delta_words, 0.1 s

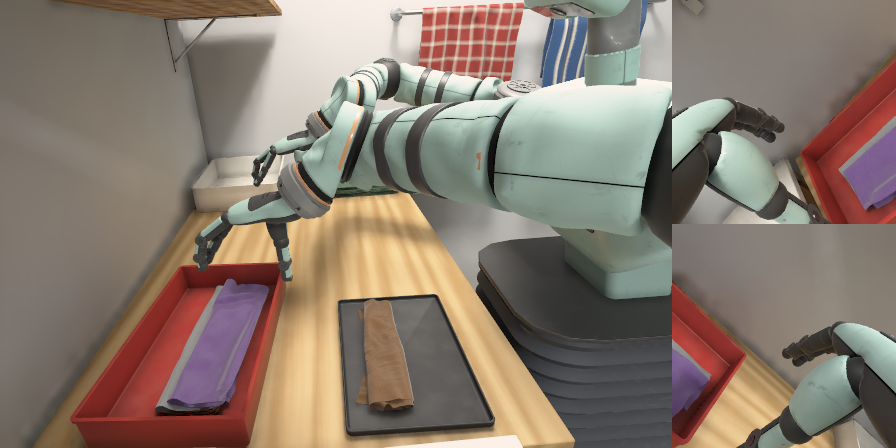R -114 245 702, -25 97 1, -97 -25 2, 81, tips 13 -11 103, 18 87 105, 3 90 105. L -121 245 408, -25 97 1, 97 25 -2, 81, tips 13 10 103, 18 -89 104, 3 -90 105. Base. Camera 1258, -2 43 90, 100 5 0

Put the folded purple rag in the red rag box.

R right 17 up 13 away 6 tipaway 0t500500500i500503499m500501501 L right 17 up 13 away 5 tipaway 0t500500500i500500500m500500500 B500500500
